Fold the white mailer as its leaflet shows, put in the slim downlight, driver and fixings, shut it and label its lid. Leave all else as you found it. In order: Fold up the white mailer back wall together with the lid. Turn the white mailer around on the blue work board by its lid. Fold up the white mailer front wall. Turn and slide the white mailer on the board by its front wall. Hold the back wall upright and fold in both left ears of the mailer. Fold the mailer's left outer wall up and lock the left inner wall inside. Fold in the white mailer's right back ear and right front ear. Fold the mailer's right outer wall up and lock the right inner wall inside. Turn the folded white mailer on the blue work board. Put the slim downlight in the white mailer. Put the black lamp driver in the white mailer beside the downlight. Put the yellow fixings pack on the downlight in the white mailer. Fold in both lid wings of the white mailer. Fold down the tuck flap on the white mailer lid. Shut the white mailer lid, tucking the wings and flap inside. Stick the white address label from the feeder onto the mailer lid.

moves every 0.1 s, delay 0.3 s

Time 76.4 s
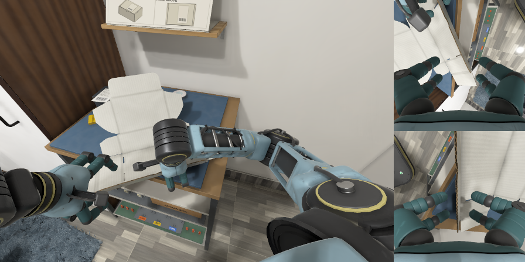C544 R479609322487592536467462586035t519474610i519526610m481526610r481474610e552588326 L443590298510583555486556418065t519540625i519459624m481459624r481541625e382567222 E467543

R500499499500500500500
Rt500499501i500501501r500499501
Rt500495507i500505507m500505507r500495507
Rt500483516i500517516m500518516r500482516
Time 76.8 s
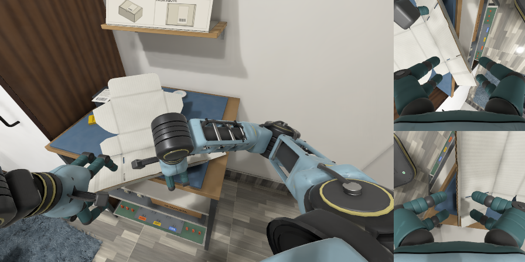C544 R479606321487593535468462587036t519474610i519526610m481526610r481474610e552585328 L443591298510583555486556418065t519540625i519459624m481459624r481541625e381567222 E467543

Rt500471518i500531519m500531519r500469519
Rt500468512i500530514m500530514r500470514
Rt500479505i500524506m500524506r500476506
Rt500489501i500513501
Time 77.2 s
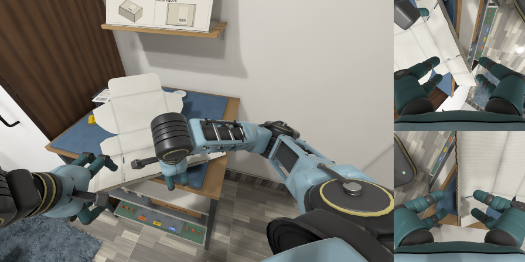C544 R479606321487593535468462587049t519467619i519532618m481532618r481468618e552585328 L443591298510583555486556418065t519540625i519459624m481459624r481541625e382567222 E467543

hold
Rt500499500
R501499503t500506500i500494500m500494500r500506500 L498501501500499498500
R506495523t500512500i500488500m500488500r500512500e518480506 L486508513499495486500
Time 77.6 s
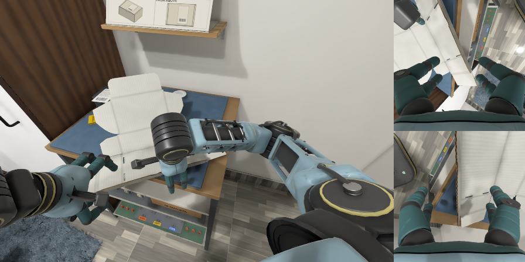C544 R479606321487593535468462587112t519435631i519564631m481564631r481436631e552585328 L443591298510583555486556418065t519540625i519459624m481459624r481541625e382567222 E467543

R512491546500500501500t500511500i500489500m500489500e533471505 L472517526498491472500
R516491562497500504500t500511499i500489499m500489499r500510499e544472500 L461523537496488463500
R518494566493501509500t500511500i500489500m500489500r500510500 L457525540494487460500
R518498561486502519500t500501500i500489500m500489500r500511500 L456525541491488460500
